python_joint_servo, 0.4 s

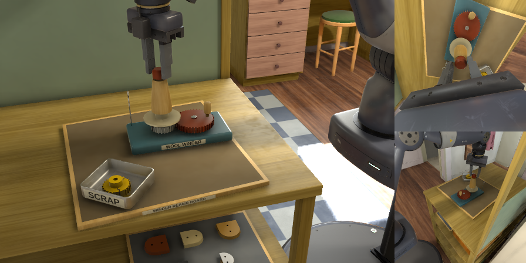R joints 13 42 52 0 87 -38, 599 -124 174, 0 0 -100, -42 91 0, 36. Torso joints 458. Base. Camera 846 663 499, -34 -80 -50, -92 40 -2
arm.servo_j([0.226, 0.725, 0.900, 0.000, 1.521, -0.657])
arm.gripper.move(0.036)
torso.move(0.458)
base.move(0.000, 0.000, 0.000)

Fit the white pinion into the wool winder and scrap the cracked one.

arm.servo_j([0.224, 0.725, 0.899, -0.004, 1.523, -1.560])
